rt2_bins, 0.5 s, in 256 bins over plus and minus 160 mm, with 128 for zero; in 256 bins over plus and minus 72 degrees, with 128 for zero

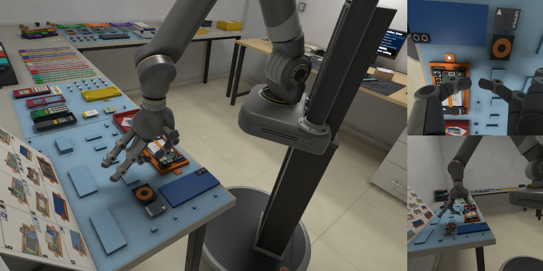R 345 382 57, 2 2 -100, 50 86 3, 13, tips 0 -19 158, 30 124 157, 0 17 160, -30 125 157. Base. Camera 47 863 534, 25 -79 -56, -92 -37 10

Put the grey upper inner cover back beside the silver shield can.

0 80 201 124 129 127 128 233 128 128 128 128 128 128 128 128 128 128 128 128 128 128 128
